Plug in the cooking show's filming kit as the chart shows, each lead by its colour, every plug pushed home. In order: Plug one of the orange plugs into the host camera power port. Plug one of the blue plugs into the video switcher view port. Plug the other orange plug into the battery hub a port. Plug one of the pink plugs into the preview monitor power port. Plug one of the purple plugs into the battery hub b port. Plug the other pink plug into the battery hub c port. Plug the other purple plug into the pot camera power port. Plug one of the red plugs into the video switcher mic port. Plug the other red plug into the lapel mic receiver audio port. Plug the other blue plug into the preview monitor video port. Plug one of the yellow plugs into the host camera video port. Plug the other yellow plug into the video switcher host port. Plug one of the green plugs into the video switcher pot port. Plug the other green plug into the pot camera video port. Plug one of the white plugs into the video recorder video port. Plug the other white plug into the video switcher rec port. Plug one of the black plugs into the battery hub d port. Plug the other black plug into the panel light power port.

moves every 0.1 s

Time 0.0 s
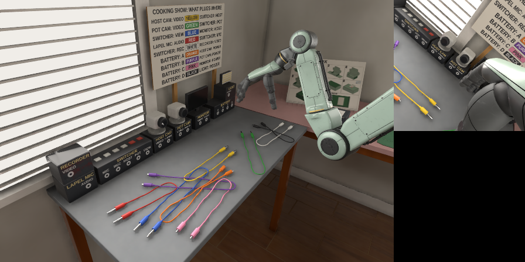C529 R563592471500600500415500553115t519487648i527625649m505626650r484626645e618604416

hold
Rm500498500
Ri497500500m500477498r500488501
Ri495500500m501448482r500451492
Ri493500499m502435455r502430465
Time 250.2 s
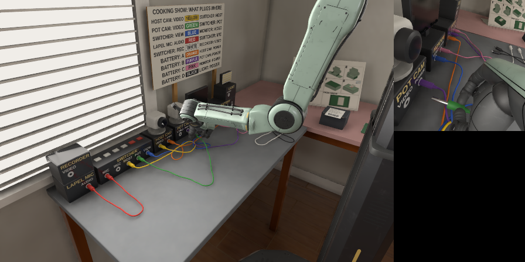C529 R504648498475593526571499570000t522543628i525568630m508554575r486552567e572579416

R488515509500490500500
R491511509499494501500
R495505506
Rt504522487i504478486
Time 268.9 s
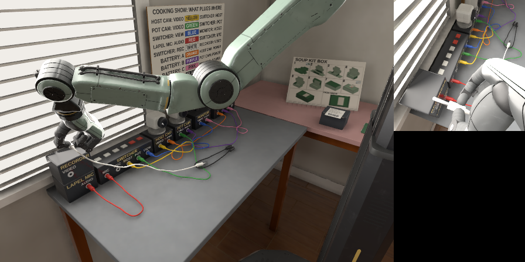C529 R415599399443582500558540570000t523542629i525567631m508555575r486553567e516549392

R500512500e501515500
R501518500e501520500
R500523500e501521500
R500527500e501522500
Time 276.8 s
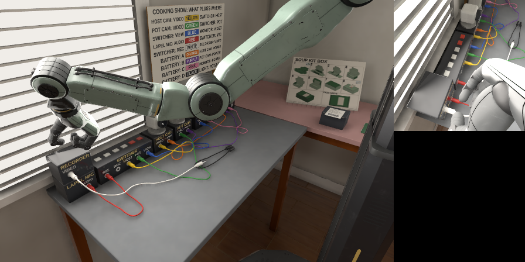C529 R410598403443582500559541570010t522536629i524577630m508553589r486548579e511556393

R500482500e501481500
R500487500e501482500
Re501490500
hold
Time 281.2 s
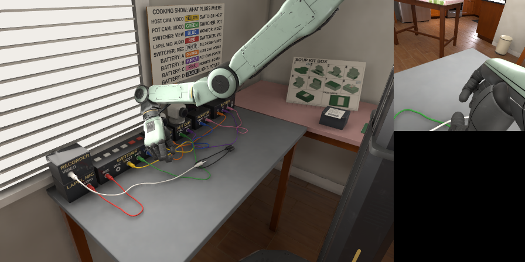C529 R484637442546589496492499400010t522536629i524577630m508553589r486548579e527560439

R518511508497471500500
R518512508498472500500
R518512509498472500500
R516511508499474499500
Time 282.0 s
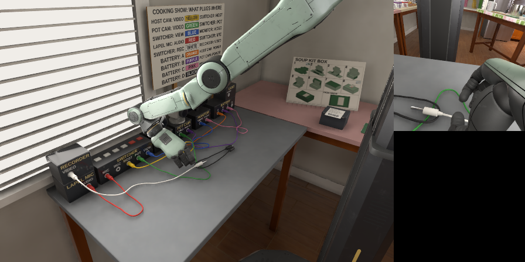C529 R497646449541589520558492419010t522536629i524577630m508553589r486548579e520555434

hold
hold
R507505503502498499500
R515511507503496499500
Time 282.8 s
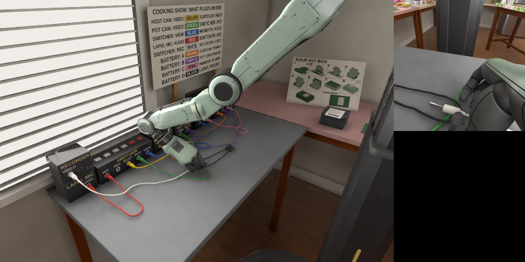C529 R507655455538587531567497426010t522536629i524577630m508553589r486548579e529564430

R504512503501498503500
R503509502500499502500
R501505501
hold
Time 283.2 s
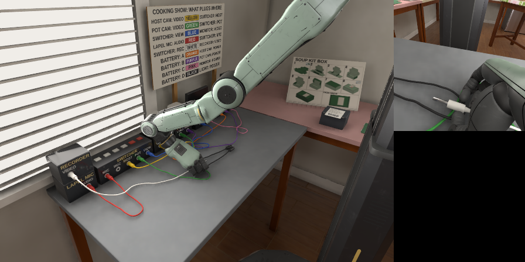C529 R507659456534588532568500427010t522536628i524578630m508553589r486548579e531565430

Ri500499500
Rt500503499i500497499m500500498r500501498
Rt501506498i501494498m500500496r500500496
Rt501513495i502487495
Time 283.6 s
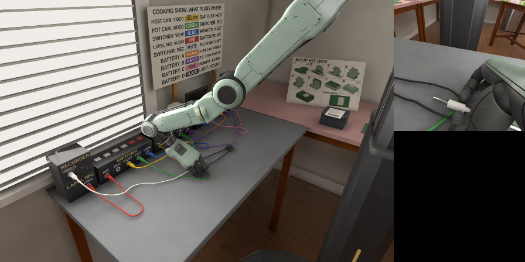C529 R507659456534588532569500427008t523537627i524577629m508553587r486549577e531566430

R501501500t502520491i503481491m500500496r500500497
Rt502519492i503483492m500500496r500500497
Rt502517492i503485493m500500496r500500497
R500499500m500500496r500501497
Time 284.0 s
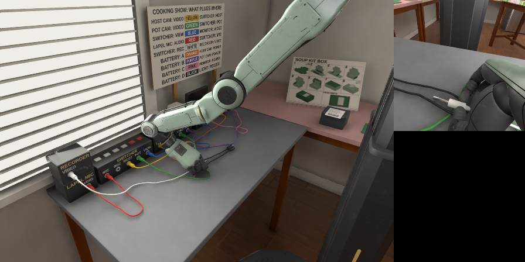C529 R508659456534588532568500427000t523544626i525570628m508553582r486549573e532566430

Rt502518491i503483492m500500496r500501497
Rt502519490i502481491r500501497
Ri502481490m500500497r500501497
Rt502520489i502480489m500501497
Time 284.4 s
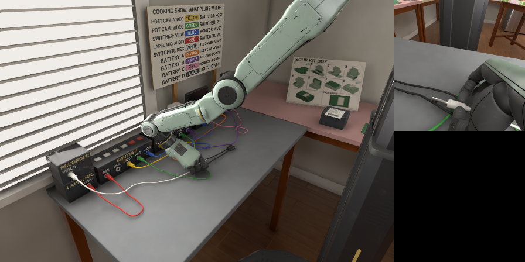C529 R508659456534588532568500427000t523544627i526570629m508553578r486550570e532566430

hold
Rt503521488r500502498
hold
hold
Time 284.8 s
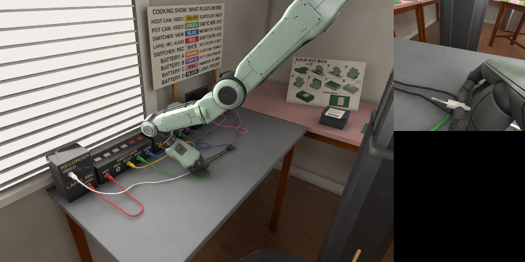C529 R508659456534588532568500427000t523544628i527570630m508554576r486552567e532566430

R500497500
R500493500500500498500
R500489500500501495500t503522487i502479488
R500486501499502494500
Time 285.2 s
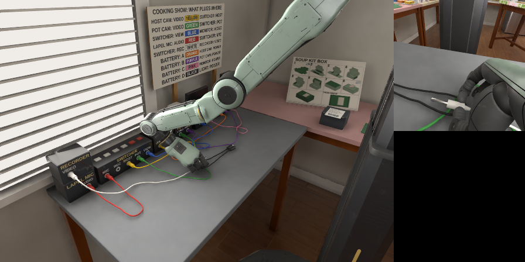C529 R508656456537587532568498427000t523544628i526570630m508554576r486552567e531565430

R499487501499502494500
R500491500499501495500
R500495500
hold
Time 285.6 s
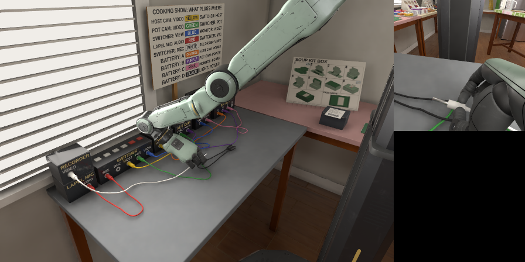C529 R508652456544585530566492426000t522544628i525569630m508554576r486552567e526561432

hold
hold
R497497500501505499500
R495493499502511499500
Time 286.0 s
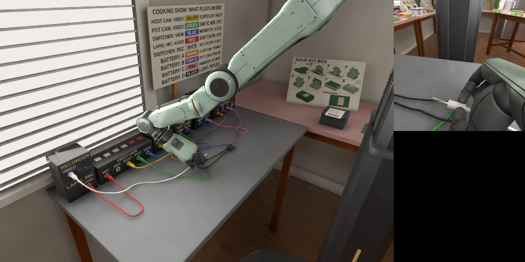C529 R508651456545584530564493424000t522544628i525569630m508554576r486552567e525560433

R491491498503518501500
R488491497504523502500
R485491497505525503500
R484492497505527504500
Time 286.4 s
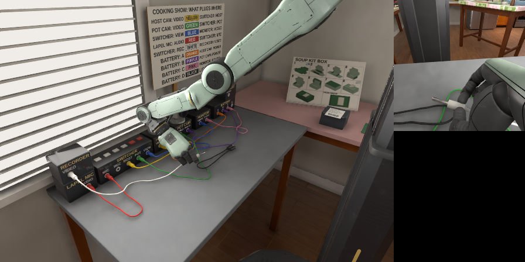C529 R502647454551584520536500407000t522544628i525569630m508554576r486552567e524557438

R485494496503529505500
R486495497502529505500
R488496497500529504500
R489497497499529504500
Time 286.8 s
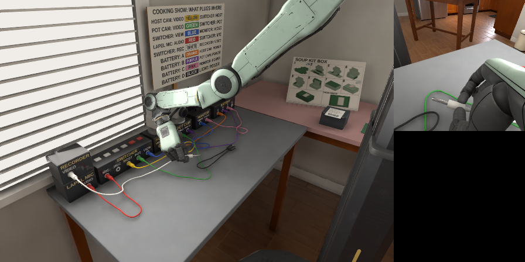C529 R496645451550587500493504400000t522544628i525569630m508554576r486552567e532562441

R488498497498529504500
R489498496498529503500
R489497495498529502500
R489497495498529502500
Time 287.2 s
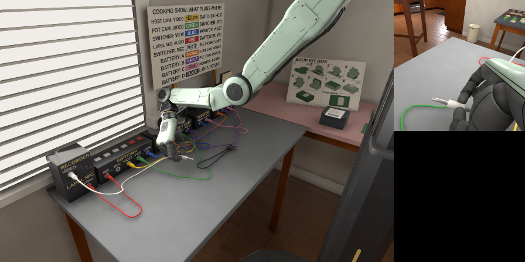C529 R490643449542588477451501413000t522544628i525569630m508554576r486552567e543569441

R490498495499529501500
R490498494499529500500
R490498493499530500500
R490497492500530500500
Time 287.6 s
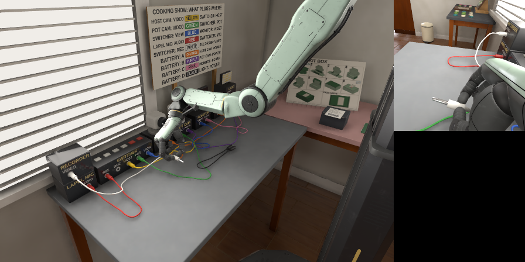C529 R485642445527588461418500443000t522544628i525569630m508554576r486552567e556577435

R490497491500529500500
R490497491500529499500
R490497491501529498500
R490497490501529498500
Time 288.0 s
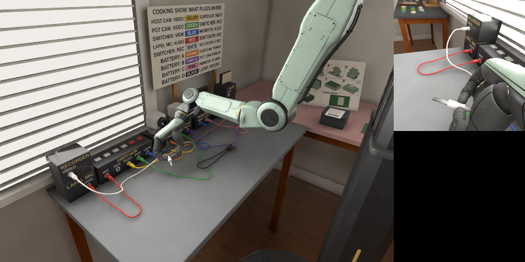C529 R479641441510588453401503484000t522544628i524569630m508554576r486552567e569583423

R490497490501529498500
R490497491501529498500
R489497492501528498500
R489497493502527498500
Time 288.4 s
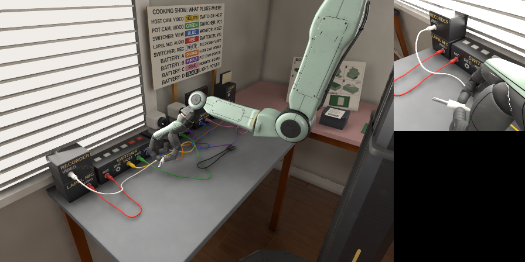C529 R474639438493588453404507528000t522544628i524569630m508554576r486552567e580586413

R489497494502525499500
R489497495501523499500
R489497495500522499500
R489497495500522500500
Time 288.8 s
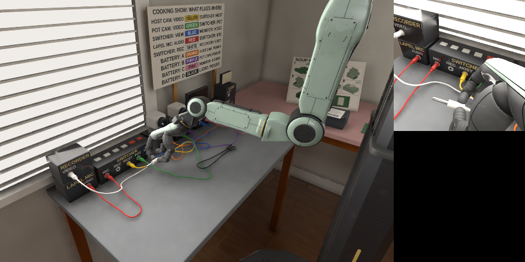C529 R468638436479589459421509561000t522544628i524569630m508554576r486552567e585586409

R489498496500522500500
R489498496500521499500
R489497496500521499500
R489498496500521500500
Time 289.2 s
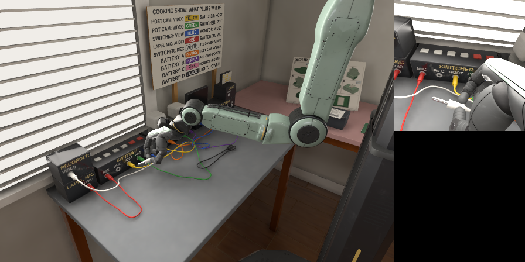C529 R463637434468589468446510583000t522544628i524569630m508554576r486552567e585586408

R488498496500522500500
R488498497500524500500
R487498497500525500500
R485498496500527500500
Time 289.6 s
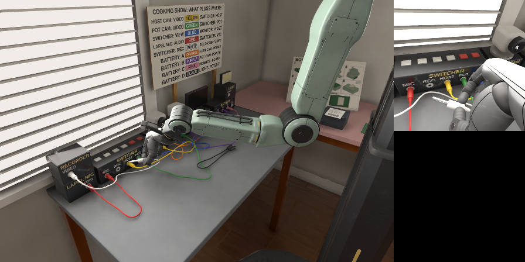C529 R457636433458589482479510597000t522544628i524569630m508554576r486552567e577585408

R485498496500528500500
R485498496500529499500
R484498496500529499500
R484497497499529499500
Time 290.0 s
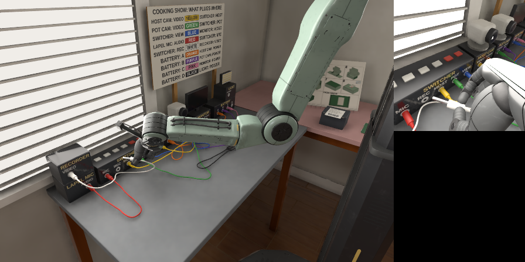C529 R450635432454589502523509597000t522544628i524570631m508554576r486552567e559582405

R485498497499527499500
R485498498499525499500
R487498498499520499500
R490497498499514499500
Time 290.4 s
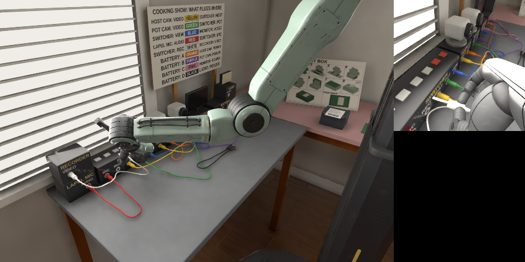C529 R444634432458589519557510582000t522544628i524570631m508554576r486552567e538573402

R494498499499509499500
hold
hold
hold
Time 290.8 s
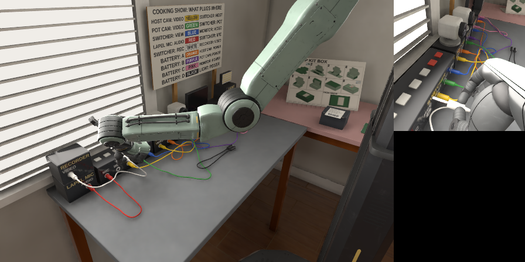C529 R442634432460589521564510577000t522544628i524570631m508554576r486552567e533570402

hold
R500502500
R500507500e500507500
R500515500e501516500
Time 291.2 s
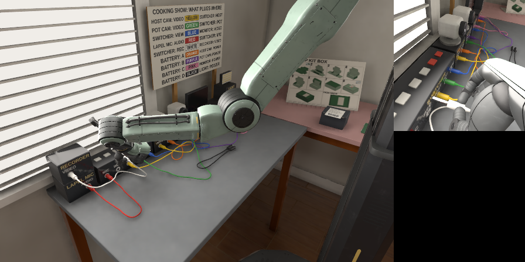C529 R442635432460589521563510577000t522544628i524570631m508554576r486552567e533571402

R500522500t503521488i505479486e500521500
R500526500e500521500
R500525500e500520500
R500520500e500520500
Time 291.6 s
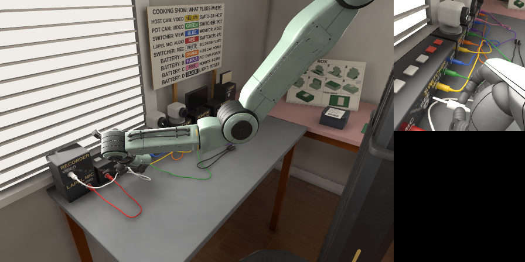C529 R442646432460589521563510577000t522544628i524569631m508554576r486552567e533580402

R500518500e500520500
R500517500e501520500
R500513500e501520500
hold
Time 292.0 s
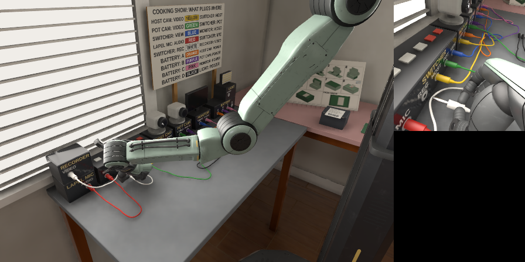C529 R442653432460589521563510577000t522544628i524569631m508554576r486552567e533589402

hold
hold
hold
hold
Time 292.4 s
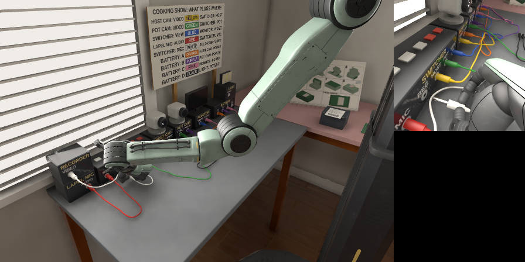C529 R442653432460589521563510577000t522544628i524569631m508554576r486552567e533589402

R496500502498501498500
R494499505496502496500
R493498505
R494499505
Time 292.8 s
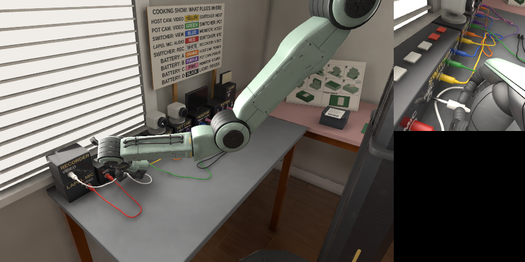C529 R440653433464591519565510575000t522544628i524569631m508554576r486552567e529586403

R495499505
R496500504
R496500503
R496500503
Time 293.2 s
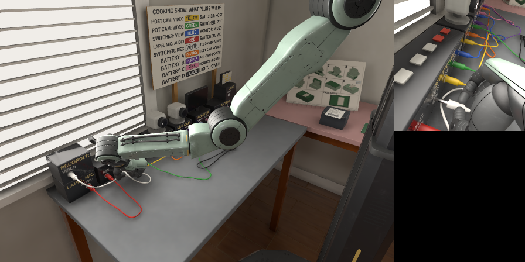C529 R438653435464591519565510575000t522544628i524569631m508554576r486552567e526585403

hold
hold
R500500500
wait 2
R498499502500500501500
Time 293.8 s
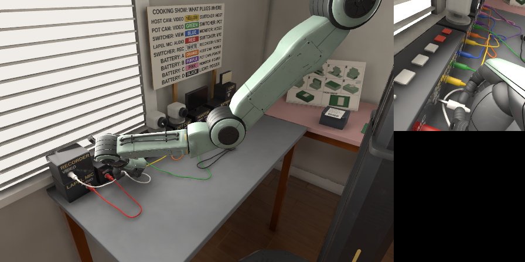C529 R437653435464591519565510575000t522544628i524569631m508554576r486552567e525584404

R497499503501500502500
R495499504503500503500
R494499505503500503500
R494499505
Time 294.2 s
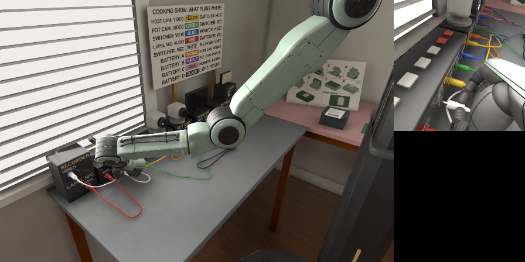C529 R436653437461590521565510575000t522544628i524570631m508554576r486552567e525584404

R494499505
R493498505
R492498506
R491499507
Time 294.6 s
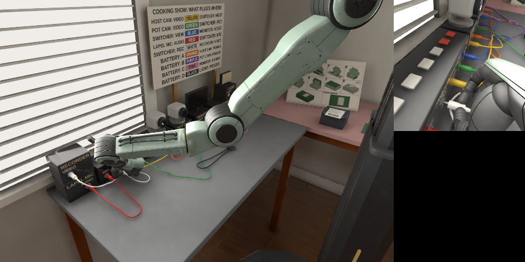C529 R435653438461590521565510575000t521544628i524570631m508554576r486552567e523582404

R490499508
R491498507
R492498507
R492498506500500501500
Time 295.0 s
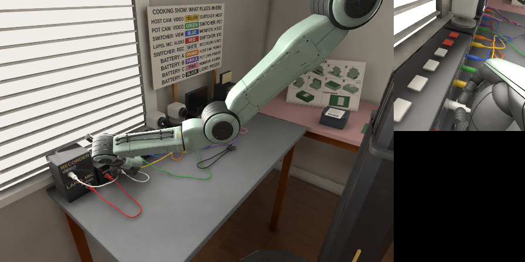C529 R433653439461590522565510575000t521544628i524570631m508554576r486552567e521580404

hold
R495499504
R497499503
R497499502
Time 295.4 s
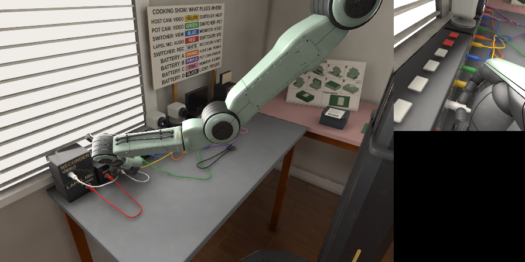C529 R433653439461589522565510575000t520544628i524570631m508554576r486552567e521581404

hold
hold
R498500502t502511494i502489494
R499500501t500501500i500499500
